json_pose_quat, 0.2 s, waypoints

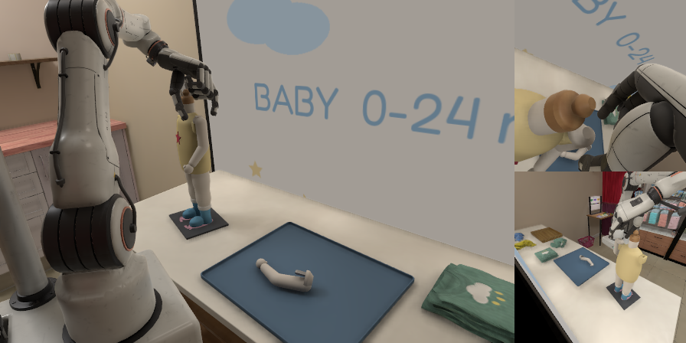R 437 393 414, -8 -38 -92, 93 -37 7, 41, tips 21 23 177, 21 110 178, 9 61 99, -14 58 87, -31 55 79. Base. Camera 40 -557 618, 49 79 -37, 84 -55 -6
{"arm": {"position": [0.437, 0.393, 0.414], "rotation": [0.137, 0.814, 0.546, -0.144], "gripper": 0.041, "thumb": [0.021, 0.023, 0.177], "index": [0.021, 0.110, 0.178], "middle": [0.009, 0.061, 0.099], "ring": [-0.014, 0.058, 0.087], "little": [-0.031, 0.055, 0.079]}, "base": [0.000, 0.000, 0.000]}

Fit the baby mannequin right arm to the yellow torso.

{"arm": {"position": [0.438, 0.371, 0.425], "rotation": [0.130, 0.832, 0.514, -0.165], "gripper": 0.044, "thumb": [0.022, 0.020, 0.176], "index": [0.022, 0.111, 0.178], "middle": [0.009, 0.062, 0.105], "ring": [-0.014, 0.057, 0.094], "little": [-0.031, 0.056, 0.083]}}
